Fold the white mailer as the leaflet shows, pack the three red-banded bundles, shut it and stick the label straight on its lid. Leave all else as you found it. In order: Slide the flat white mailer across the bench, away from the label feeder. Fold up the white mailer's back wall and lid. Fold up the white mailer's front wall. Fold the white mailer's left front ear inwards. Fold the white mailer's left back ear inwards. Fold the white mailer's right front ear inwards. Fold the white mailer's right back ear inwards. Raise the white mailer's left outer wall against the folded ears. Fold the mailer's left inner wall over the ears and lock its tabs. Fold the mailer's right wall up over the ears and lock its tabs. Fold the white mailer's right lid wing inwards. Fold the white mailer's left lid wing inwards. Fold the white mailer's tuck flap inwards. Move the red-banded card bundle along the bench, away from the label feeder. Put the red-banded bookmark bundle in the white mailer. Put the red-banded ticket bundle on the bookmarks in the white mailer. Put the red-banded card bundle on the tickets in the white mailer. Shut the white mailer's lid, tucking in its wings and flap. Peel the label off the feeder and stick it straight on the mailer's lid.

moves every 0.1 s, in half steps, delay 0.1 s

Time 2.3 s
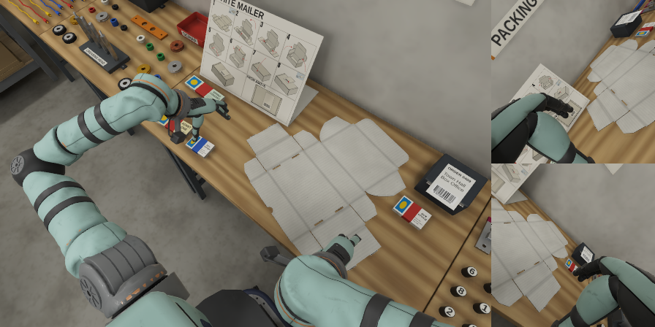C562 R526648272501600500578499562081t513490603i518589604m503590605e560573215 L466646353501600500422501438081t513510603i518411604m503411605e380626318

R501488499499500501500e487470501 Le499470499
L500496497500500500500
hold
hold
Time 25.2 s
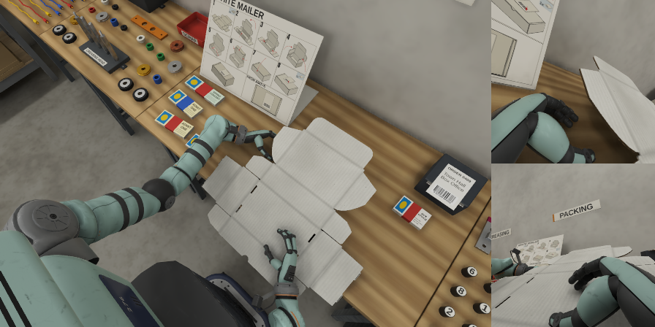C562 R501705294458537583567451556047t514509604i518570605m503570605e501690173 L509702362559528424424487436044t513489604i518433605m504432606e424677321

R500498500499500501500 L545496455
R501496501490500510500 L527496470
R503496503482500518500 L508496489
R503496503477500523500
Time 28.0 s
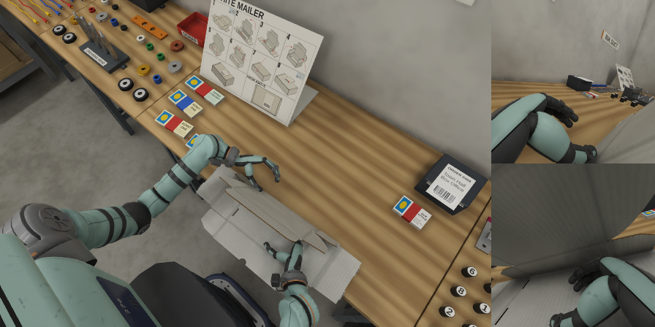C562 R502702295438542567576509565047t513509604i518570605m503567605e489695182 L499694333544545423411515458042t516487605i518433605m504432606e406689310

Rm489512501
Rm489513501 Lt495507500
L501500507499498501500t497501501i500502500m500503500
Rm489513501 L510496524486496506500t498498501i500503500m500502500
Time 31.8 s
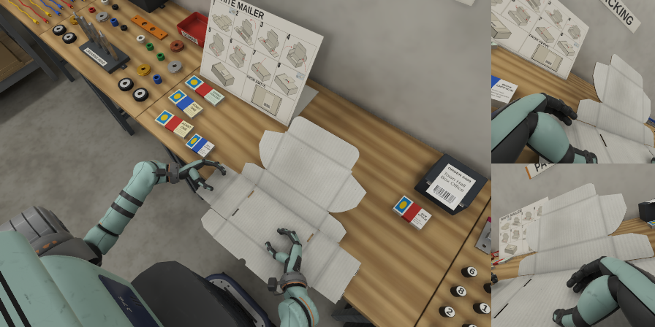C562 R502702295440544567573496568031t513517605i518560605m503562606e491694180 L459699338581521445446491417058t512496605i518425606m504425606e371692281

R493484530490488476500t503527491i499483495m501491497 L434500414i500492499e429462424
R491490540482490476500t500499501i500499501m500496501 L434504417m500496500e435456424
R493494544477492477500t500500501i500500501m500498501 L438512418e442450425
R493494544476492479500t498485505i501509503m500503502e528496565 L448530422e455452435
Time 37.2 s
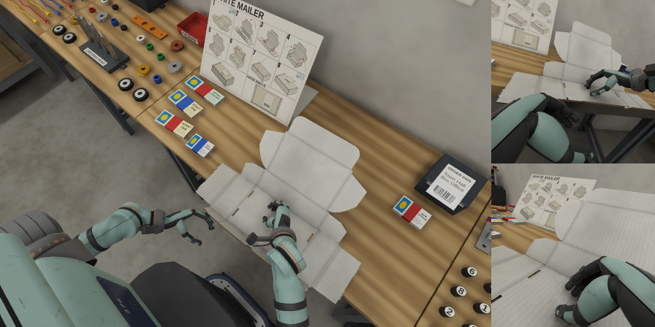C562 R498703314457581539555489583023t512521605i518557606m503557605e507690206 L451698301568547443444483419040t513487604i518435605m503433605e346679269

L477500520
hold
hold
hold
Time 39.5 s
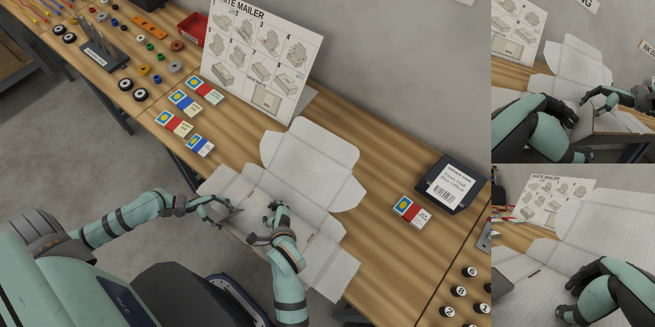C562 R498703314457581539555490583023t512521605i518557606m503557605e507690206 L467699310571534438435500424040t513486605i518434606m504435605e356685285

L535498482t500488500i500513500m500512500
Rt501500500m498502503 L537498483t500496500i500507499m500498500
L533500487t501493498i500505498m500501499
L527500490t503483494i499510496m500504498
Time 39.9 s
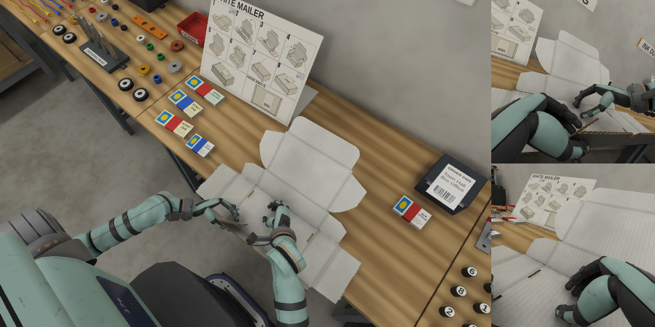C562 R498703314457581539555490583023t512521605i518557606m503557605e507690206 L473699306571534438435500424019t512478605i518448606m504445606e361688284

L518498496t504472488i499516493m500510496
L510498499t504474489
Lt503478490i500513494m500507497
Li500514494m500504499
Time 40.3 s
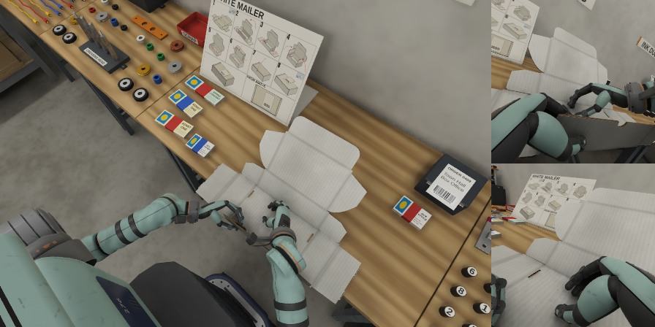C562 R498703314457581539555490583023t513521605i518557606m503557605e507690206 L476699305571534438434500424005t512469602i517453603m504451602e364690283

Rm497502504 L503498503t503482493i500513495
L486498517t501492497i499505498m500501500
L463498537t500500499i500499500m500499500e465482527
L449500554t500501500i499498500m500498500e455474534
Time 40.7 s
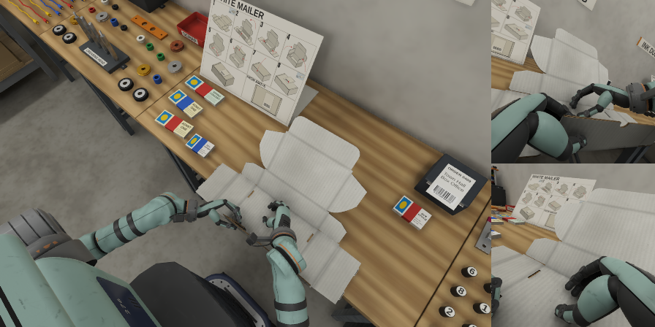C562 R498703314457581539555489583023t513521605i518557606m504557606e507690206 L474699307571534438434500425005t513470603i517454603m504452602e363689284

Rm497502502 L446500559t500501500i500496500m500496500e458472537
L460498568494500503500t500501500i500497500m500496500e473474544
L480498576492498506500t500504500i500493501m500494501e490480555
L506498582487496510500t500511501i500487501m500488502e511486571
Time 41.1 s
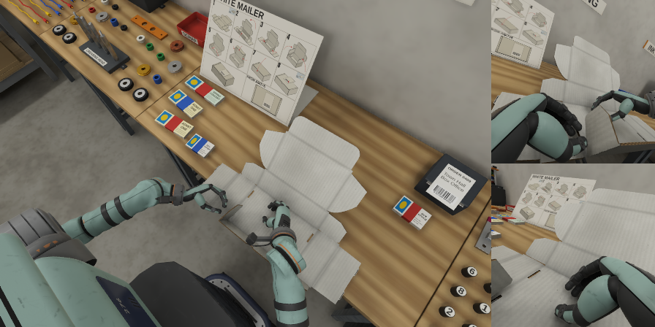C562 R498703314457581539555489583023t513521605i518557606m503557606e507690206 L464699320571534438435497424010t513472603i517450603m503449602e355684292

L527498586483494514500t500512501i500487501m500489502e530490581
L540496588482494516500t500510501i501491501m500491502e542488585
L545496588480494514500t500506501i501495501e551484585
L548496588482494516500e556484579
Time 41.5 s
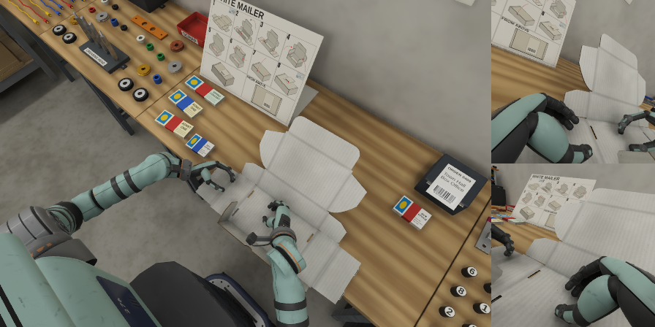C562 R498703314457581539555489583023t513521605i518557606m503557605e507690206 L470699339570532436438481424035t512484604i517437605m503437605e361681309

L547496586486494514500
L545502576497494506500
L541506564511494494500
Rm498504503 L531508542521496487500
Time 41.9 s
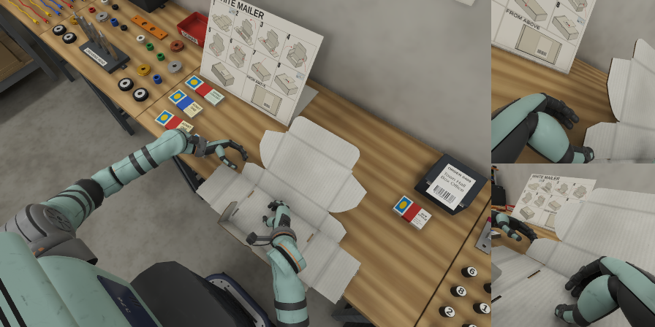C562 R498703314457581539555490583022t513521605i518557606m503556605e507690206 L479699357570531436442472423038t512486604i518436605m503436605e374678324

L523510525527498484500
L518512516530498482500
L518512513528498480500
Rm497504503 L530508490520498486500
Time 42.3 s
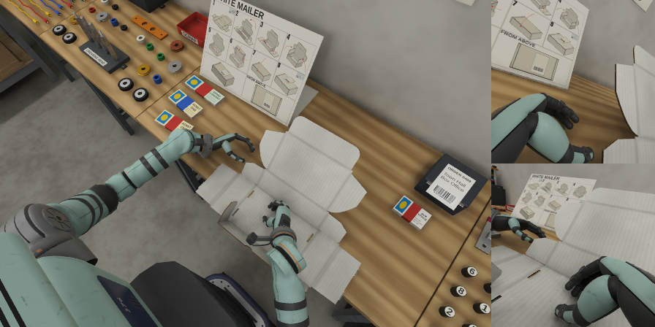C562 R498703314457581539555490583023t513521605i518557606m504557605e507690206 L484701363575534443441495419038t512486604i518435605m503436605e383682321

Rm497504503 L542502460
Rm497505503 L530498453494500506500
L507494462480500514500
L493492470473500518500
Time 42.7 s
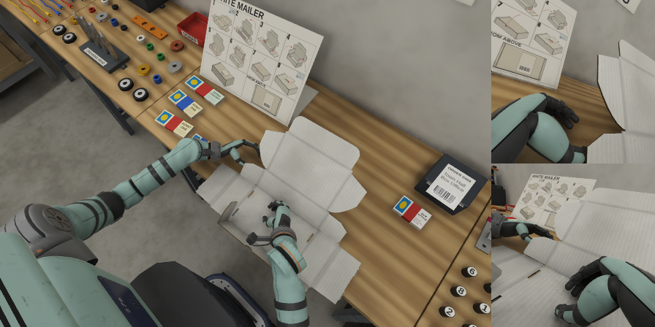C562 R498703314457581539555490583023t513521605i518557606m504557605e507690206 L490702356576534444441498419038t512486604i518435605m503436605e386685317

L490490473472502520500
L494488469473508518500
L501486462477512517500t501501500
L514488458484512513500
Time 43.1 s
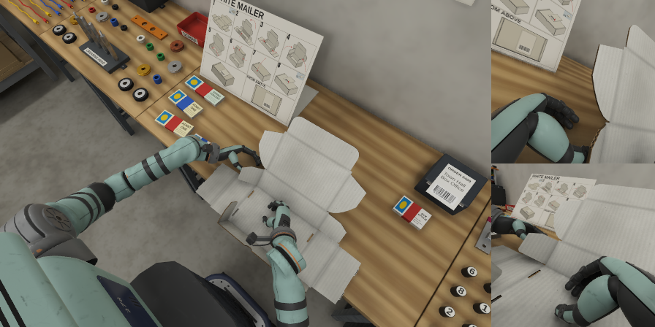C562 R498703314457581539555490583023t513521605i518557606m504557605e507690206 L488700349569532435441473424037t512485604i518435605m503436605e381681322

L528494460492510506500t501503500
L540498463
Rm497505504 L544502468501502499500e533514487
L533500479504500499500
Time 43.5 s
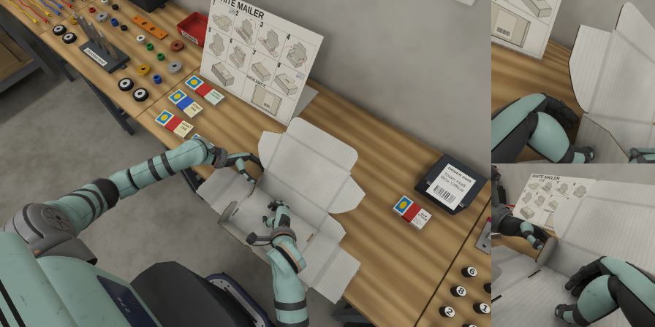C562 R498703314457581539555490583023t513521605i518557606m504557605e507690206 L494699341564531429438467429039t513487604i518435605m503436605e384680325

Rm497506504
hold
Lt500500501
Li500501500m500501500
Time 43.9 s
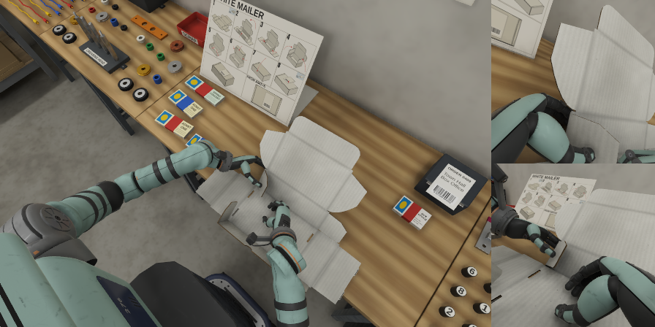C562 R498703314457581539555490583023t513521605i518557606m504557605e507690206 L497699339564531430437468429040t513488604i518435605m503436605e387681323

L507498490508500492500i500507500m500506500
L514496477521500482500t500499500i500512500m500512500
L513494476525500480500i500512500m500512500
L509496480523500483500t500493499i500501499m500498500
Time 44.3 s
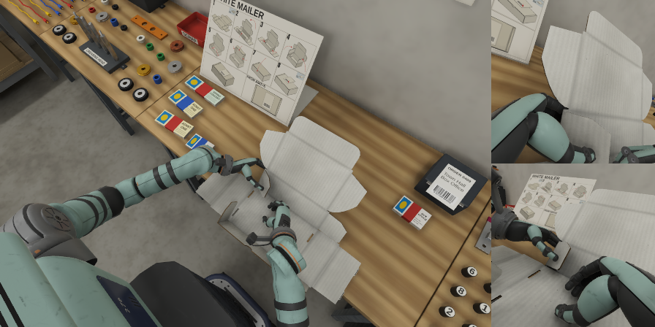C562 R498703314457581539555490583023t513521605i518557606m504557605e507690206 L498699336567533433435481426032t513488605i518443606m503443605e387683320

L506496483518500484500t500489498i500499498m500495499
L504496484517500486500t501484497i500503498m500499499
L503498486508498494500t501488498i500507499
Rm496506504 L500500483494494506500i499508499m500504500
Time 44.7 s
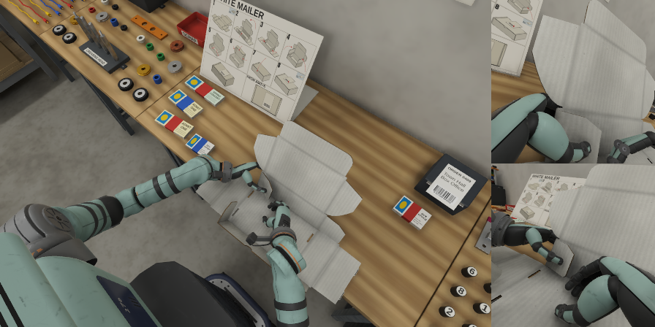C562 R498703314457581539555490583023t513521605i518557606m504557605e507690206 L499698333570534438434498425021t513477603i518445604m503443604e386687314

L497502483486492511500i499508498m500503499
Rm496507504 L496504484484494513500t500496499i499510497m500504499
L497502489490496510500t500495499i500510497
Rm497507504 L500500494494498506500t500494499m500503500
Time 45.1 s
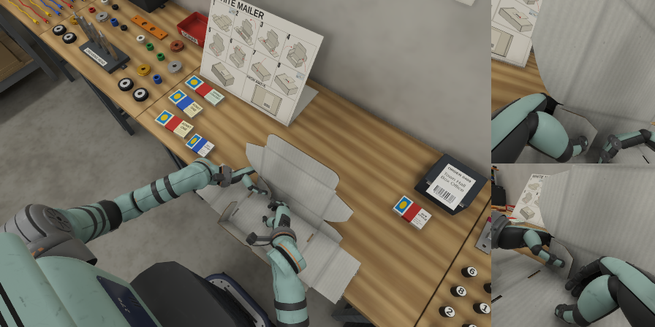C562 R498703314457581539555490583023t513521605i518557606m503557605e507690206 L498699330571534438439487422011t513471602i517449604m503447604e385688311

Lt500493498i500509497m500504499
Lt500493498i500509497m500504499
Rt500499500i500501500m497508504 L500500500t501493498m500504499
Rt500494500i500507500m496515503 L482500513500498500500t500497499i500504499m500501500
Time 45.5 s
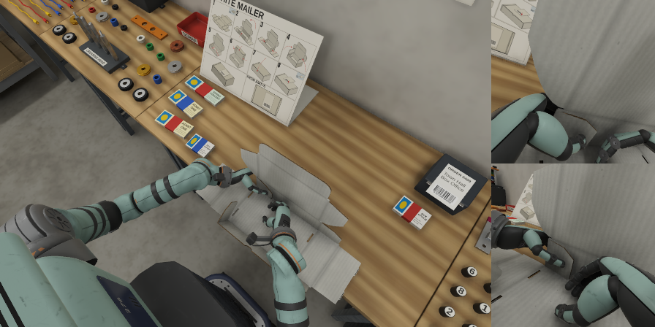C562 R498703314457581539555490583023t513521605i518557606m503557605e507690206 L498699330571534438439485422006t513469602i518452603m503449603e385688311

R499522493t500492500i500508500m496518503 L456500532500492500500t500501500i499499500m500499500
R497522492m496519503 L439498547501490501500t500502500i499499500m500498500
R499520493m496519503 L433494549501490501500t500503500i500498499m500498499e446486503
R500520494t499497500 L436474538507498504500i500500499e448478510
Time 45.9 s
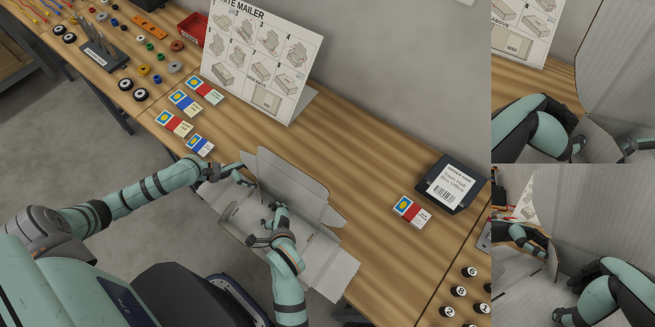C562 R498704313457581539555490583035t514516605i518564606m503562605e507690205 L488699337574535443444485419010t513470602i518449604m503447604e378686312

R500520494t498497500m496516502 L446448520517508508500t500503501i500498500m500498500e448466527
Rm496515502 L459434501524514513500t500505501i500496501m500497501
Rt498496500 L472430486527518516500t500506502i500495502
R514510492 L496438465528520517500i500496501m500498501
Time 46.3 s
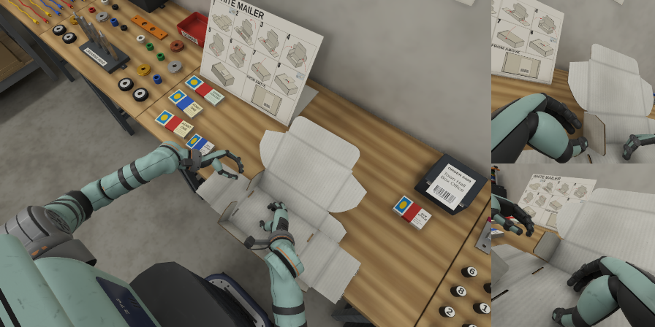C562 R497704312457581539555490583037t514516604i518565606m503566605e506691204 L476688340568548444440492420015t513474603i518447604m503445604e367680317

R530496479496502501500t497495500m496513503 L521454445528518517500t500503501i500497501
R540476466t497496500m496509502 L542470426528514517500t500502501m500499501
R538454456t499500500m497502501 L555482414530512516500e572522510
R530434445500502503500t501502500m502491499 L558496414528508514500
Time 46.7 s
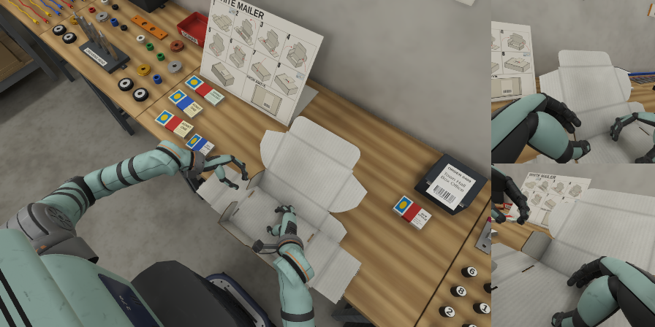C562 R503700307457582538556491582048t511511604i518565606m500579607e509690201 L482681327554568450431501427022t513478604i518443605m503443605e370675325

R524424436501502504500m504488498 L557510424523506511500
R528436432506502511500m503489498 L554526441517506508500
R534456432513502521500 L552542456511506506500
R535476439518504530500 L550550465507504504500
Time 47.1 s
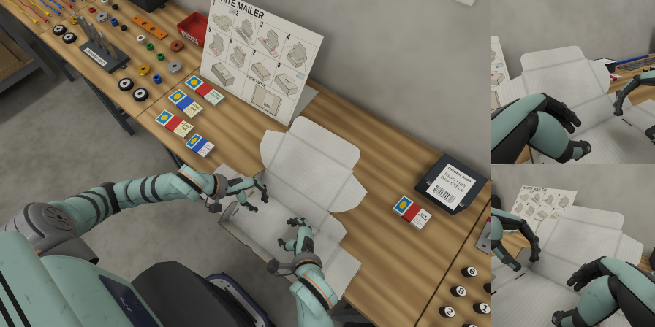C562 R510686294453578541558492581040t512513604i518565606m503567606e516687192 L494685313546579459428506431023t513478605i518443605m503443605e388682322

R534492446518504533500 L550552470506502503500
R531500452518504533500 L542550475
R530504453518504533500e476492436 L535546479503500500500
R524506448518506533500e468492436 L524540487503500500500
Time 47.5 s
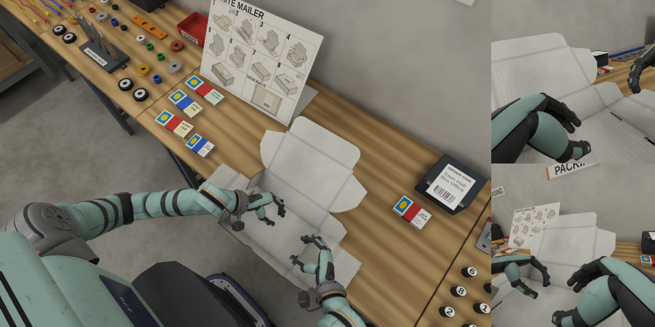C562 R517684283438558552562496579039t512513604i518565606m503566605e515684175 L504697307544581461426507433023t513478605i518443605m503443605e397686316

R516506436520506531500e463490432 L514534492
R497506424517504525500e452486424 L506530494
R475504412510504518500e438480418 L500526497
R456504408504502510500e428472416 L496522499
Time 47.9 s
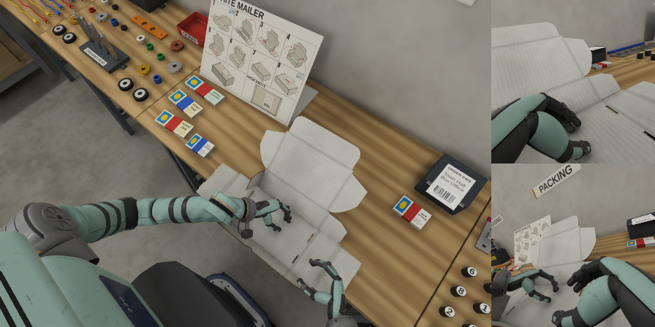C562 R518685268430537561565499576039t512513604i518565606m503566605e507682159 L508703306544581462426509433022t513478605i518443605m504444604e399688313

R448506411e424468421 L496520499500500503500
R452520435490502501500e438470441 Lm499499502
R463538466479506504500e462478465 Lt499502500
R479550496470508504500e484498493 Lt498503500m499500503
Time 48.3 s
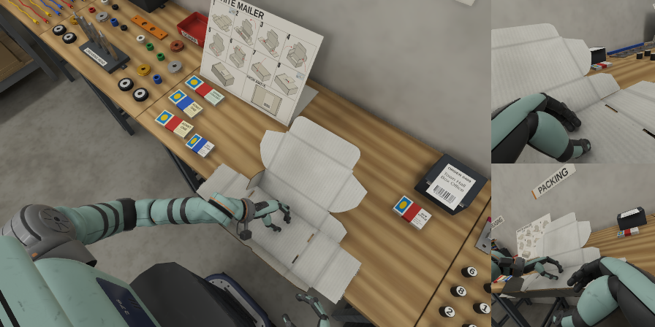C562 R508689251431537562568504574039t512513604i518565606m503566605e491675143 L507704305545581463426510433021t514476604i518443605m505442604e399688313

R490554516467510504500
R499538518475508503500 Lt498503500m498500503
R501514510
Lt497503500m498500504
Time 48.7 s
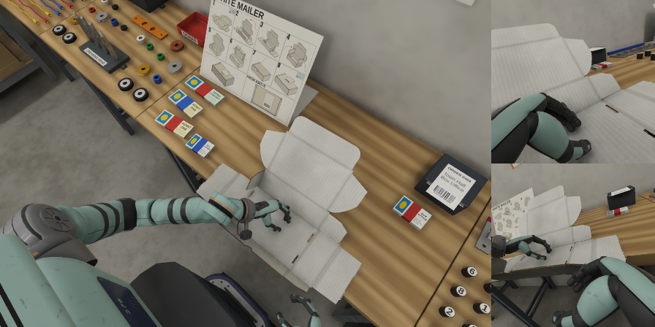C562 R506699252433546558572520567039t512513604i518565606m503566605e489677144 L507704305545581463426510433022t514478604i518443605m505443604e399688313

Lm498499504
Lm497499504
Lt498502501m497499504
R501498504 Lt498502501
R501498507
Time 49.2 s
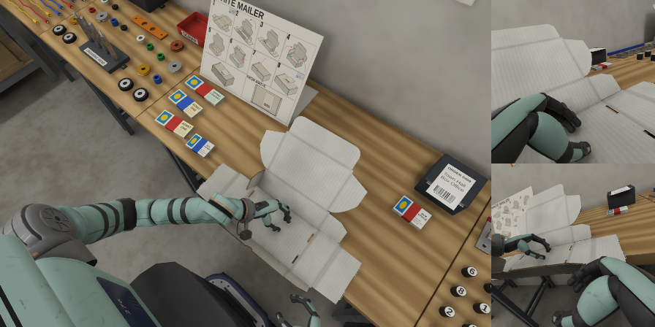C562 R506699252433547558572520567039t512513604i518565606m503566605e489677144 L507703305545581463427510433023t512479604i518443605m504444605e399688313

Lm497498503
hold
Lt499501500
hold
R504498510 Lm497497503
R520498531506498500500 Lt500501500
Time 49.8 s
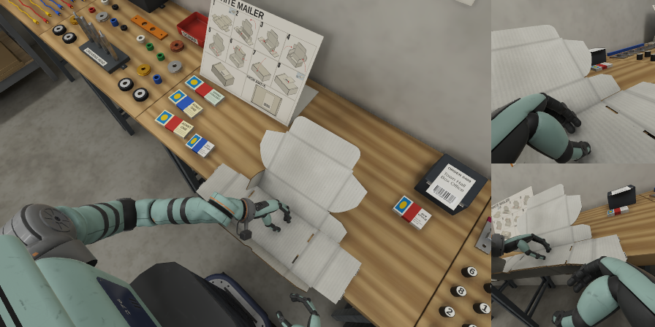C562 R506699253433547558572520567039t512513604i518565606m503566605e490677145 L507703305545581463426511433023t512479605i518443605m503444605e399688313

R532500550510496499500
R535500558510496499500
R530500558510496499500
R520500557514494497500e518526552
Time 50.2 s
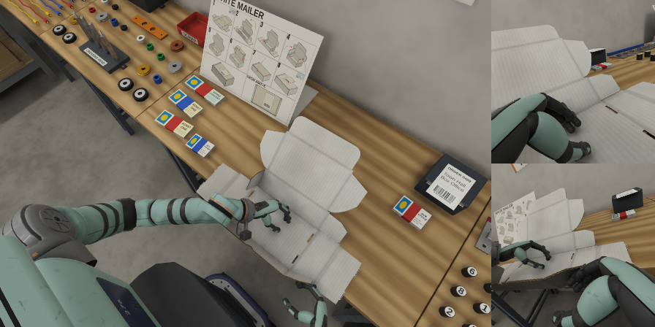C562 R512699262432544559570515570039t512513604i518564606m503566605e497681152 L507703305545581463426511433024t512479605i518443605m503443605e399688313

R504502552518494499500
R479502541521494499500i500503500 Lt501500500
R466502528520494497500
R477500514i500503500 Lt501499500
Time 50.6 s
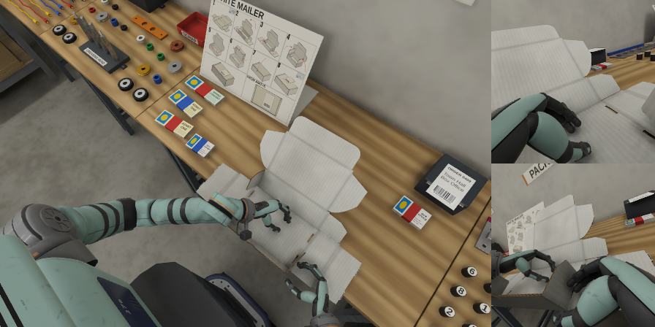C562 R512699272430536561567505574038t512513604i518564605m503566605e498687161 L508703305545581463426511433024t512480605i518443605m503443605e399688313

Lm497496504
R500498503500500500500
R501500501
hold
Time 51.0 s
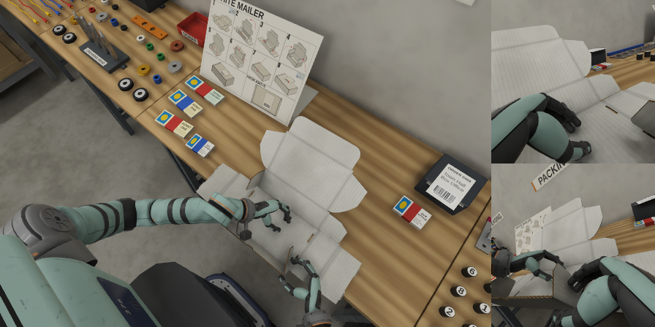C562 R509699274429534562566500575039t513514604i518566605m503566605e495688163 L508703305545581463426511433023t513479605i518443605m503443605e399688313

Ri500499500
Lm498496504
R500498503t500501500m500498500
R493498513t500506500i500494500m500493500
